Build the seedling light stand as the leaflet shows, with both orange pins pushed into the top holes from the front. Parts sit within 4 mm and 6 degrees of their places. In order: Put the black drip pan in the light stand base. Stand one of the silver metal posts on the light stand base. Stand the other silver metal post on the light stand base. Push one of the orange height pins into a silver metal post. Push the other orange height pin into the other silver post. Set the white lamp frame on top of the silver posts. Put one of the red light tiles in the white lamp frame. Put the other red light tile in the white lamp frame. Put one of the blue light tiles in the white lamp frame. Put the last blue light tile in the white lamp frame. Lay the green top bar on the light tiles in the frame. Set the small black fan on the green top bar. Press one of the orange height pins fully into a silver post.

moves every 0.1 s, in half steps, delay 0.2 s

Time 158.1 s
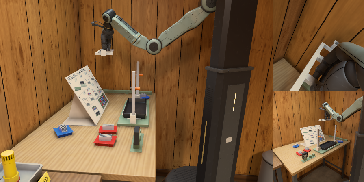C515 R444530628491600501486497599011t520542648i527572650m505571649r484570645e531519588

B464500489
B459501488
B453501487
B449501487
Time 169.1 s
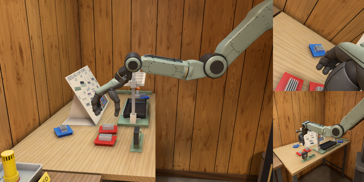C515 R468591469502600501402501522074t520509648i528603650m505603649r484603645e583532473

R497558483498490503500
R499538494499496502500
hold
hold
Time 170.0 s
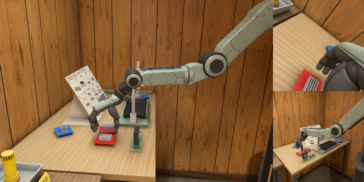C515 R467603464500600500401500512074t520509648i528603650m505603649r484603645e582531472

R499500502
hold
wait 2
R501518498
R504534498
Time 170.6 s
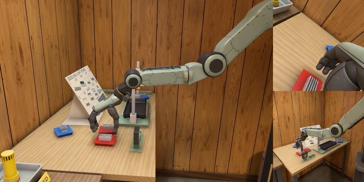C515 R467604464500600500401500512074t520509648i528603650m505603649r484603645e582530472

R504538498
R501534498
R500520500
hold
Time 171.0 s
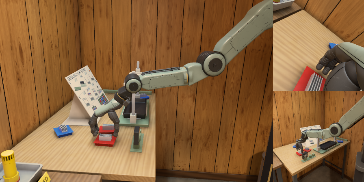C515 R467610464501600500401501511074t520509648i528603650m505603649r484603645e580528472

hold
Rt500504500i500497500m500498500r500498500
Rt500507500i500494500m500495500r500495500
Rt500510500i500491500m500492500r500492500
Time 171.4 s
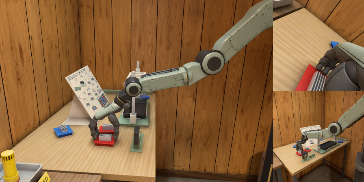C515 R467612464500600500401500512074t520509648i528603650m505603649r484603645e579528472

Rt500511500i500490500m500490500r500490500
Rt500511500i500489500m500489500r500489500
Rt500501500i500499500m501500500r500494500
Rt500504500i500498500m500501500
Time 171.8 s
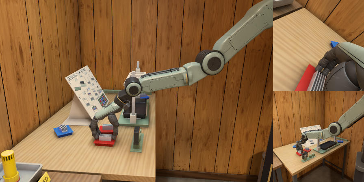C515 R467612464500600500401500512054t520520648i528593650m505593650r484594645e579528472

Rt501510498i500496499m500501499
Rt501511498i499494499m500498499
Rt501512498i499491499m500495499
Rr500497500
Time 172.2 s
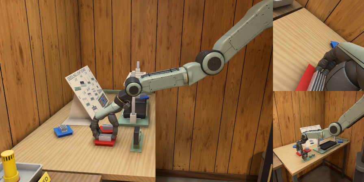C515 R467612464500600500401500512053t520522648i528592650m505594649r484589646e579528472

Ri500491499
Rr500498500
R500496500t500511499
R500480500
